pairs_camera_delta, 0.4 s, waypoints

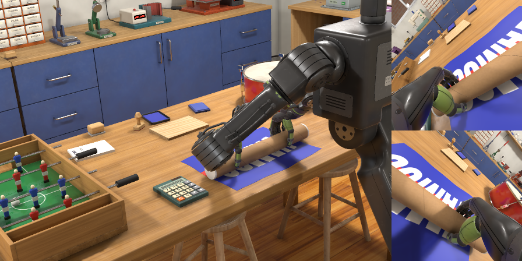R 309 34 1981, 4 92 40, -64 -28 72, 49, tips 15 13 125, 21 77 125, 4 77 125, -12 77 121, -27 76 109. L 112 100 1841, 4 92 40, 64 28 -71, 50, tips 15 -12 124, 21 -77 125, 4 -78 125, -13 -78 121, -27 -74 109. Base. Camera 851, -6 -92 -39

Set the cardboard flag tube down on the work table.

R: position x=+0 y=+2 z=+1 rotation rx=+0.2 ry=-0.1 rz=-0.1 grip=-14 thumb thumb_x=+0 thumb_y=+5 thumb_z=+0 index index_x=+0 index_y=-3 index_z=+0 middle middle_x=+0 middle_y=-2 middle_z=+0 ring ring_x=+0 ring_y=-1 ring_z=+0 little little_x=+0 little_y=-1 little_z=+0 | L: position x=-2 y=+2 z=+1 rotation rx=+0.0 ry=-0.4 rz=+0.0 grip=-14 thumb thumb_x=+0 thumb_y=-5 thumb_z=+0 index index_x=+0 index_y=+3 index_z=+0 middle middle_x=+0 middle_y=+1 middle_z=+0 ring ring_x=+0 ring_y=+2 ring_z=+0 little little_x=+0 little_y=+0 little_z=+0 | base forward=+0 left=+0 turn_left=+0.0
